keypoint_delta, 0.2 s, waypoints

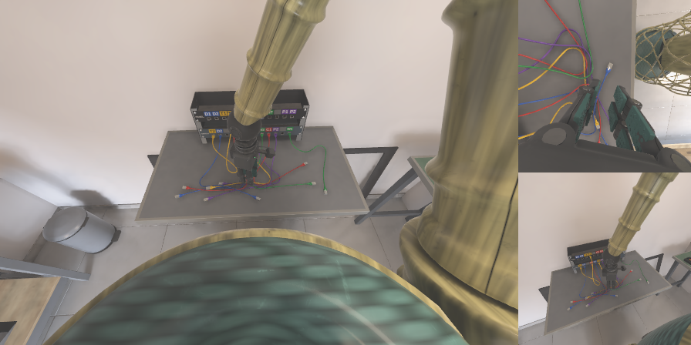R -39 529 373, -1 100 1, -33 0 -95, 27. Base. Head -3 54. Camera 674, 0 81 59, 100 0 0

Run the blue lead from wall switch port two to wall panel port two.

R502552498503500497495500500 B500500500
